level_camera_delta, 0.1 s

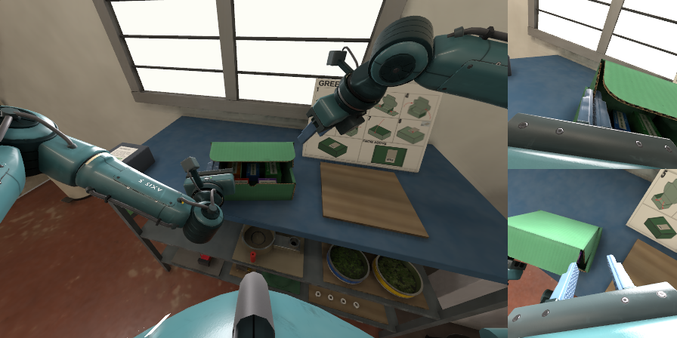R 141 205 373, -22 84 50, 86 -7 50, 50. L -110 304 392, -8 9 99, 99 -7 8, 2. Base. Head 0 40. Camera 1248, 0 64 77, 100 0 0

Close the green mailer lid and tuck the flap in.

R468496504495473483500 L500500500499500500498
